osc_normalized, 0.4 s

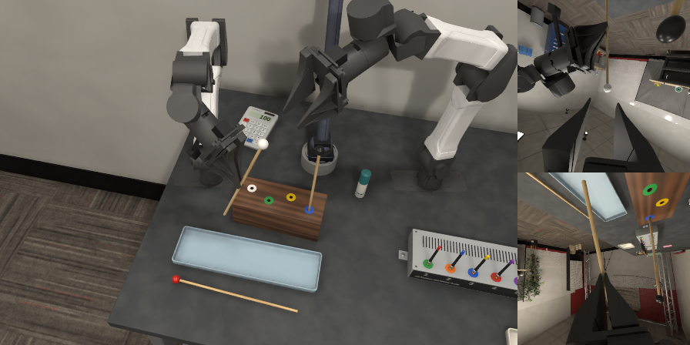R 255 -209 238, 56 66 -50, -80 59 -12, 5. L 221 -99 401, 54 -79 -27, 82 58 -5, 42. Camera 802 -154 979, -61 -1 -79, -2 100 0

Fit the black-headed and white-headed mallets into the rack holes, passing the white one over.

[-0.060, 0.045, 0.149, 0.168, -0.149, -0.010, 1.00, 0.027, -0.214, 0.142, -0.107, 0.005, 0.078, -0.12]
